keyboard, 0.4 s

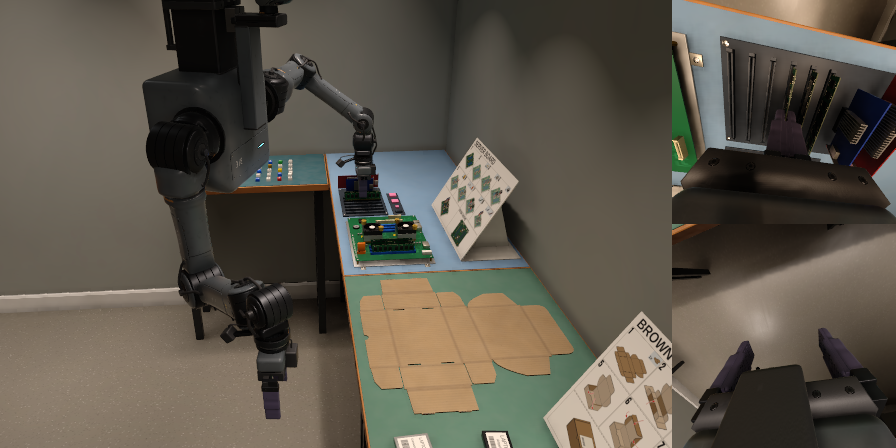R -128 798 852, 0 100 0, -4 0 -100, 94. L 91 848 1959, 0 100 0, -7 0 100, 2. Base. Camera 897, -1 45 90, 100 1 0

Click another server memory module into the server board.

L> d17 r12 s65 x2
